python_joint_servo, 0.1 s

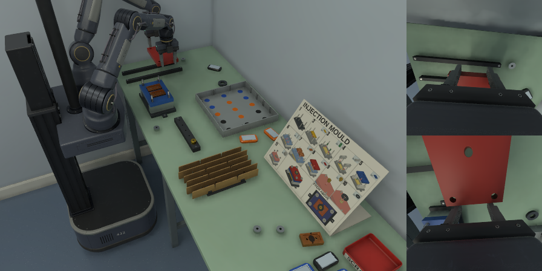R joints -49 66 -16 60 -2 69 -49, 481 158 121, 0 -3 -100, 100 1 0, 60. L joints 1 29 -19 92 -14 54 82, 478 358 125, 0 3 -100, 100 2 0, 60. Torso joints 503. Base. Camera 3 -1388 1058, 30 68 -67, 92 -40 0
right.servo_j([-0.863, 1.157, -0.278, 1.046, -0.035, 1.210, -0.853])
right.gripper.move(0.060)
left.servo_j([0.017, 0.507, -0.327, 1.610, -0.250, 0.945, 1.426])
left.gripper.move(0.060)
torso.move(0.503)
base.move(0.000, 0.000, 0.000)

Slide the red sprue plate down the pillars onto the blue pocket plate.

right.servo_j([-0.879, 1.074, -0.281, 1.135, -0.020, 1.180, -0.854])
left.servo_j([-0.048, 0.456, -0.314, 1.661, -0.244, 0.973, 1.482])
